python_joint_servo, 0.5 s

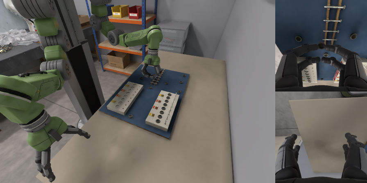R joints 47 -10 61 67 64 -143 -78, 403 -501 91, 18 0 -98, 0 100 0, 126, tips 18 -74 147, 18 74 147, -18 74 147, -18 -74 147. L joints -12 -20 71 57 140 134 -34, 472 71 52, 1 -17 -99, 100 1 1, 13, tips 18 15 130, 18 -14 131, -18 -9 128, -18 9 128. Torso joints 688. Base. Camera 708 -557 516, -35 67 -66, 90 44 -3
right.servo_j([0.828, -0.177, 1.059, 1.173, 1.119, -2.498, -1.358])
right.gripper.move(0.126)
right.move_thumb(0.018, -0.074, 0.147)
right.move_index(0.018, 0.074, 0.147)
right.move_middle(-0.018, 0.074, 0.147)
right.move_ring(-0.018, -0.074, 0.147)
left.servo_j([-0.211, -0.350, 1.244, 0.998, 2.449, 2.331, -0.592])
left.gripper.move(0.013)
left.move_thumb(0.018, 0.015, 0.130)
left.move_index(0.018, -0.014, 0.131)
left.move_middle(-0.018, -0.009, 0.128)
left.move_ring(-0.018, 0.009, 0.128)
torso.move(0.688)
base.move(0.000, 0.000, 0.000)

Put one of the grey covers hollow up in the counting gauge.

right.servo_j([0.827, -0.176, 1.059, 1.173, 1.118, -2.497, -1.358])
left.servo_j([-0.494, -0.433, 1.205, 1.154, 2.447, 2.319, -0.303])
left.gripper.move(0.000)
left.move_thumb(0.018, 0.011, 0.128)
left.move_index(0.018, -0.009, 0.128)
